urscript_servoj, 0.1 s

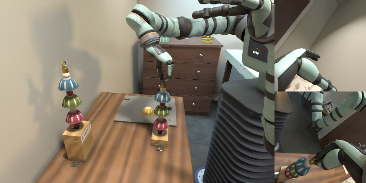R joints 94 15 -50 47 142 -110 -32, 526 79 252, -1 0 -100, -50 87 0, 0, tips 12 35 104, 20 41 105, 5 42 104. L joints 44 18 18 132 20 -81 105, 546 316 475, 94 -35 1, -33 -88 -34, 81, tips 13 10 103, 18 -89 104, 3 -90 105. Torso joints 234. Base. Camera 690 601 483, -13 -88 -45, -99 16 -1
servoj([1.6485, 0.2539, -0.8773, 0.8136, 2.4710, -1.9250, -0.5668]) # right
rq_move(255) # right
set_thumb([0.012, 0.035, 0.104]) # right
set_index([0.020, 0.041, 0.105]) # right
set_middle([0.005, 0.042, 0.104]) # right
servoj([0.7633, 0.3172, 0.3122, 2.2976, 0.3408, -1.4159, 1.8306]) # left
rq_move(0) # left
set_thumb([0.013, 0.010, 0.103]) # left
set_index([0.018, -0.089, 0.104]) # left
set_middle([0.003, -0.090, 0.105]) # left
set_torso([0.234])
set_base([0.000, 0.000, 0.0000])

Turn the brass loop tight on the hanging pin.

servoj([1.6120, 0.3134, -0.8890, 0.9477, 2.3887, -1.8007, -0.4586]) # right
set_thumb([0.015, 0.053, 0.096]) # right
set_index([0.017, 0.032, 0.101]) # right
set_middle([0.004, 0.035, 0.100]) # right
servoj([0.7634, 0.3166, 0.3113, 2.2987, 0.3395, -1.4159, 1.8308]) # left
set_middle([0.003, -0.089, 0.105]) # left
set_base([0.000, 0.000, -0.0004])
